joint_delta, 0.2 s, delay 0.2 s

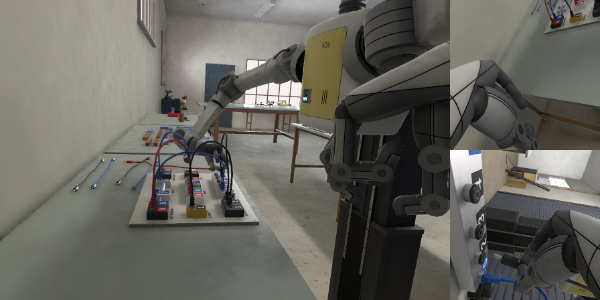R joints 42 73 -92 86 -35 91 -30, 326 -301 109, -18 88 -44, -98 -11 18, 0, tips 18 43 123, 19 58 124, 7 49 67, -11 47 59. L joints 89 135 -120 112 -41 50 99, 315 534 303, 0 0 -100, -70 71 0, 12, tips 16 -31 122, 18 -71 123, 6 -47 80, -11 -44 71. Torso joints 862. Base. Camera 499 763 400, -17 -97 -20, -99 16 5

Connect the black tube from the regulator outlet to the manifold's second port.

R481528525534472441441500t502514494i502488493m500500500r500500501 L500500500500500500500501t501500500i500500500m500500500r500500500 B500500500
